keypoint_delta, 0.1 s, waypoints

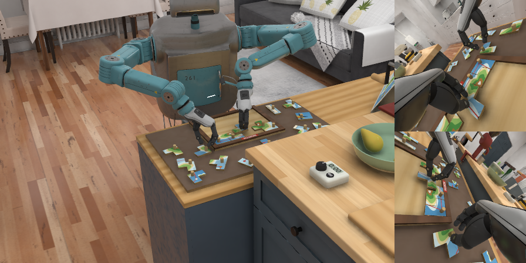R -24 908 1600, 0 100 0, 95 0 -31, 18, tips 15 30 124, 24 63 126, 6 63 125. L 125 914 1725, 0 100 1, -3 -1 100, 4, tips 16 -36 125, 24 -55 125, 6 -55 125. Base. Camera 968, -3 48 88, 100 6 0

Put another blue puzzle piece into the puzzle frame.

R500500500494499501503500498t500500500i500500500m500500500 L500506500500500495500500505t500495499i500502500m500502499
